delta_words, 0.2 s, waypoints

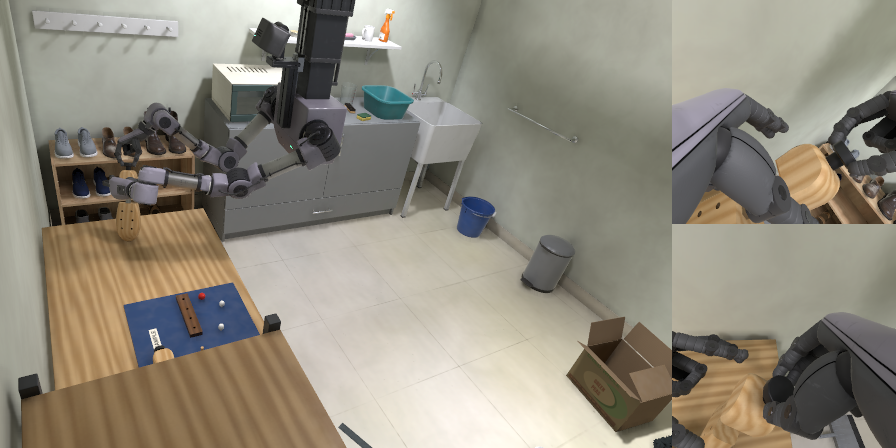R -647 912 1623, 8 90 -42, -100 6 -5, 25, tips 16 25 124, 22 65 126, 5 66 125, -12 43 56, -28 41 51. L -633 947 1553, -14 36 92, 99 -3 16, 95, tips 15 9 124, 25 -99 126, 5 -104 125, -11 -40 66, -27 -38 60. Base. Camera 1200, 10 54 84, 98 -18 0

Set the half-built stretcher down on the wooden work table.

R left 1 cw 1 close 15t504532488i498480493m500486495r500499500l500499500 L left 7 down 12 away 31 cw 1 tipright 1 close 18t500490501i499506499m500511500r500500500l500500500 B500500500
